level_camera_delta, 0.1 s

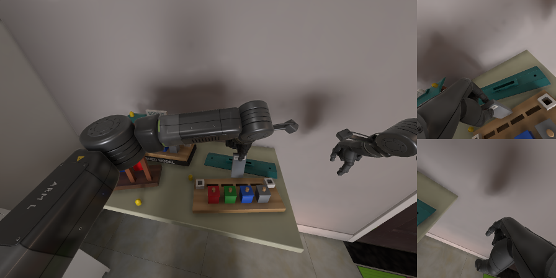R 475 380 365, 0 100 0, 33 0 94, 37, tips 15 11 124, 15 83 126, 6 43 74, -10 40 66, -21 39 59. L 111 341 376, 0 100 0, 3 0 -100, 1, tips 15 -35 124, 17 -56 126, 6 -45 62, -10 -43 56, -22 -42 51. Base. Camera 500, 0 58 81, 100 0 0

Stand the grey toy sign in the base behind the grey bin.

R500500500500500500499t500500500i500500500m500500500r500500500l499500500 L555506484500501500499t502489497i501512496m500500500r500500500l500500500 B500500500
